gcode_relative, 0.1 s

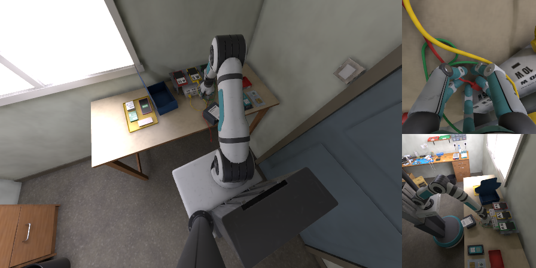R 667 -217 873, 28 -7 -96, 93 -25 28, 30, tips 0 -19 146, 19 -7 147, 13 18 147, -17 22 147, -18 -6 146. Base. Camera 0 157 1666, 41 -21 -89, -44 -90 0

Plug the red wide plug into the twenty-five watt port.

G91 G1 X1.1 Y0.2 Z-0.2 A0.0 B0.0 C0.0 S24.8
M100 (thumb) 0.0 2.7 -0.3
M100 (index) -3.0 1.3 -0.9
M100 (little) 1.8 0.1 0.4
